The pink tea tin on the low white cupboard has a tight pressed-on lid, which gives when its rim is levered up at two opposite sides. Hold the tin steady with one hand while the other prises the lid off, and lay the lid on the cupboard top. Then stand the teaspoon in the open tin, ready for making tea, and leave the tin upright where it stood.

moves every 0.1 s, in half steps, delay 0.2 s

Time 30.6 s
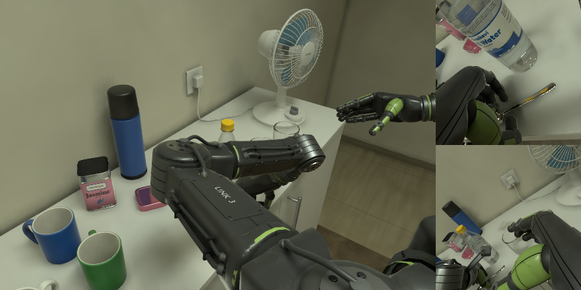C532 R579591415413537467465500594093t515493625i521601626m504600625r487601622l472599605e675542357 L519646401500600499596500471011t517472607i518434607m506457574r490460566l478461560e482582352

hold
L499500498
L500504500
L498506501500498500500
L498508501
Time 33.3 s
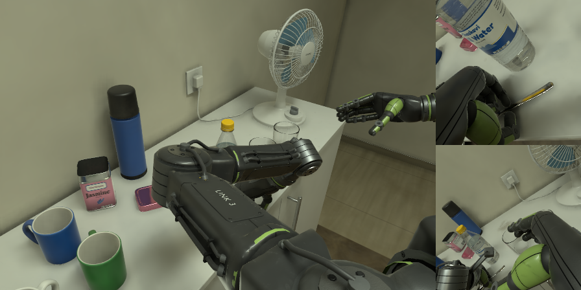C532 R579591415413537467465500594093t515493625i521601626m504600625r487601622l472599605e675542357 L518649401500600499596500472001t517466607i519444608m506457574r490460566l478461560e482584352

Lt500495500i500502499m500499500r500501500l501500500
Lm500500501r500500501
Lt500500499i500502500m500500501r500500501
Lt501496497i501506496m500500498r500499498l500500498
L497498497t501492495i502509493m500500497r500500497
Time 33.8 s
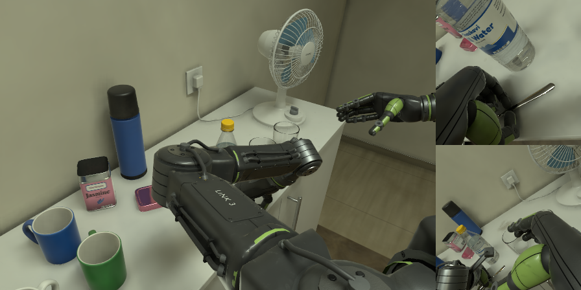C532 R579591415413537467465500594093t515493625i521601626m504600625r487601622l472599605e675542357 L518649401500600499596500472000t517466607i519448608m506456574r490460566l479461560e482584352

L495494494t501491496i502509494m500500497l501500497
L488488489t501490496i502509495m500500497r500500497l501500497
L482486484502498499500t501492497i501507497m500500497r500500497
L469480474t501495498i501504498m500500497r500500497l500500498
L455476464501496502500t500498499i500502499m500500497r500499497l500500498
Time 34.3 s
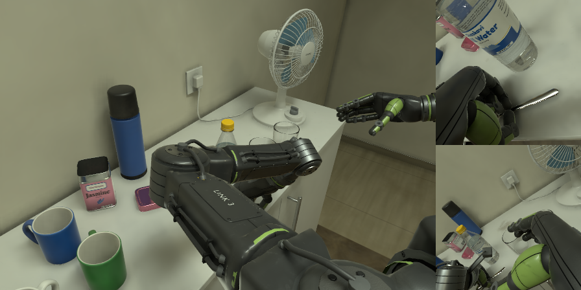C532 R579591415413537467465500594093t515493625i521601626m504600625r487601622l472599605e675542357 L517648400500600499596500472000t517464605i520450606m507457571r490460563l479461557e481583351

L443476456501492502500e453474468
L434480451500486500500t501499499m500499500r500499500l500499500e448462462
L426486447500478500500e448476455
L421490448500472500500t501497499i501504498m500500502e448488449
L420496449500468500500r499500501l500500501
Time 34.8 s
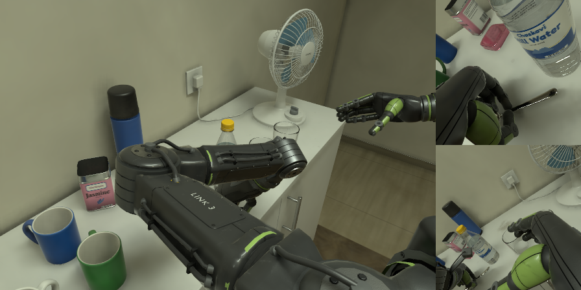C532 R578591415413537467465500594093t515493625i521601626m504600625r487601622l472599605e675542357 L505643391500600501598500479000t517464605i519450607m507456567r490459560l479460554e469578343

L422498455498466501500
L430500464498462501500t501496499
L439502475500462500500
L449504485500464500500
L456506490498468501500
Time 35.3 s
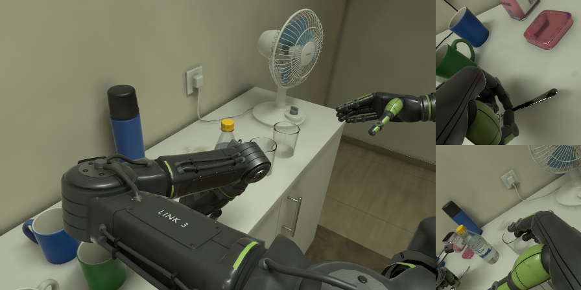C532 R578591415413538467465500594093t515493625i521601626m504600625r487601622l472599605e675542357 L484643379500600501600500509000t517464606i520451607m507456569r490459561l478460555e457577330

L464512493498474501500
L468516495500480500500
L475518495500488500500e497498497
L482518494e499498498
L489512496501498502500e499506496
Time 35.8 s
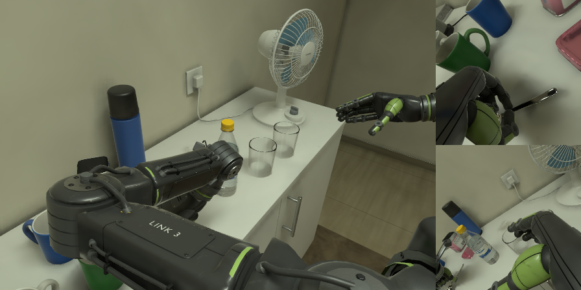C532 R578591415413538467465500594093t515493625i521601626m504600625r487601622l472599605e675542358 L472646377500600500594500535000t518464606i520451608m507456569r490459561l478460555e455579326

L493508498e499508496
Le500502500
L500504497
hold
hold
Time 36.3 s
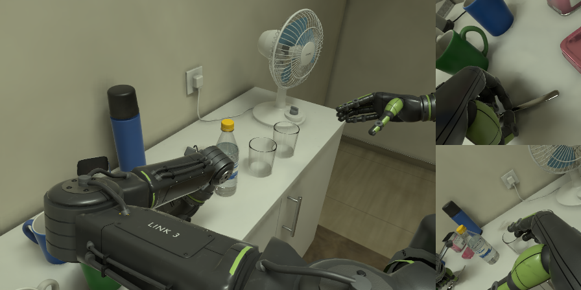C532 R578591415413537467465500594093t515493625i521601626m504600625r487601622l472599605e675542358 L469649376499600500593500538000t517464606i520451607m507456569r490459561l478460555e454579325

L500502497t501497499i500503498
L500500497t500499500i500501500
Lt500501500i500499500
L502498499t500504501i500497501
L501496502t500506501i500495501
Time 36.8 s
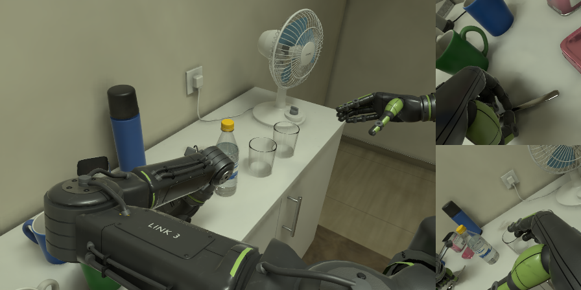C532 R578591415413537467465500594093t515493625i521601626m504600625r487601622l472599605e675542358 L469649376499600501593501538000t517464606i520451607m507456569r490459561l478460555e454579325

L501494507t498517500i498480500m500500502r500500502l500500502
L498488517t499513500i497480500m500500504r500501503
L496482524500502500500t500507501
L496480527500510500500t501499500m500500503r500500502l500500502
L495482525500518500500i500499500r500500502
